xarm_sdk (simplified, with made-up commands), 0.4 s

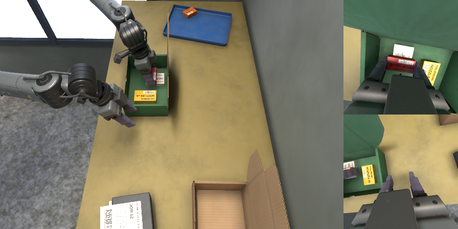R 537 -16 120, 39 26 -88, 55 -83 0, 46. L 452 214 42, 20 13 -97, 55 -84 0, 69. Base. Camera 863 -280 800, -28 43 -86, 84 54 0
right.set_servo_cartesian([536.5, -15.5, 120.0, 179.9, -27.9, 33.7])
right.set_gripper_position(416)
left.set_servo_cartesian([452.1, 213.9, 42.1, -179.8, -14.0, 33.0])
left.set_gripper_position(628)
base.move(0.0, 0.0, 0.0)

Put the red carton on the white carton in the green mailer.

right.set_servo_cartesian([536.7, -15.5, 120.1, 179.9, -27.9, 33.7])
left.set_servo_cartesian([452.1, 214.0, 42.1, -179.8, -14.0, 33.0])
left.set_gripper_position(718)
base.move(0.1, 0.1, 0.0)
